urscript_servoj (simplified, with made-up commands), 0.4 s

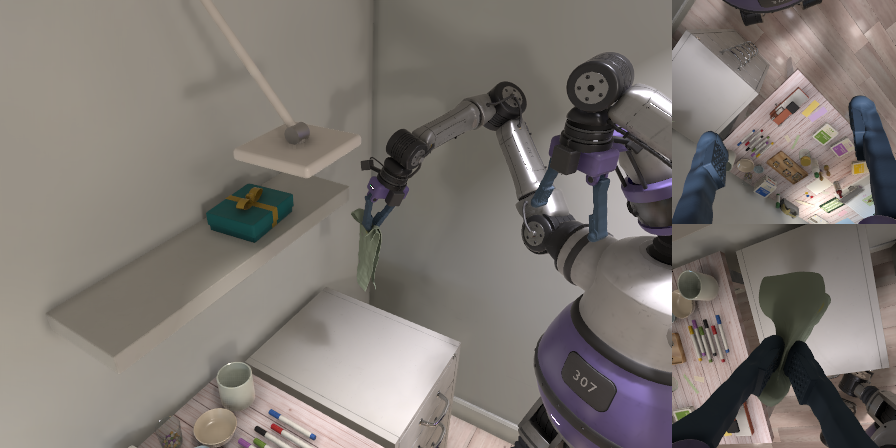R joints 12 133 -4 113 -64 70 109, 397 -482 1158, 29 -21 -93, -96 -1 -30, 3. L joints 155 -2 -100 56 -27 115 -112, 307 -29 1392, 0 0 -100, 0 100 0, 100. Torso joints 217. Camera 931 444 1816, -37 -77 -52, -90 44 -2
right: servoj([0.2111, 2.3155, -0.0697, 1.9728, -1.1208, 1.2280, 1.9063])
right: rq_move(248)
left: servoj([2.7096, -0.0335, -1.7378, 0.9860, -0.4657, 2.0016, -1.9608])
left: rq_move(0)
set_torso([0.217])

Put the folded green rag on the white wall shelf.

right: servoj([0.1982, 2.3042, 0.0176, 1.8973, -1.1245, 1.2960, 2.1810])
right: rq_move(250)
left: servoj([2.7092, -0.0324, -1.7379, 0.9900, -0.4655, 1.9987, -1.9595])
